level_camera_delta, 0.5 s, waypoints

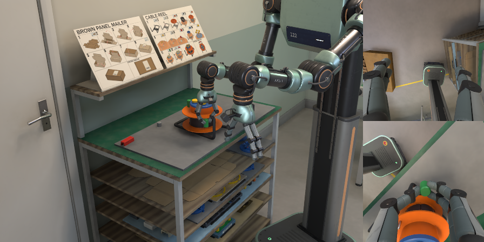R 88 719 1662, -2 100 -1, -98 -2 -19, 10, tips 0 -13 145, 12 15 146, -12 14 146. L 171 584 1134, 0 100 0, -53 0 85, 126, tips 0 75 145, 12 -74 147, -12 -74 147. Base. Camera 853, -1 40 92, 100 4 0

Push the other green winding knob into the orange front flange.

R539452596499436503490t500533479i500470484m500474486 L500500500500500500500 B500500500
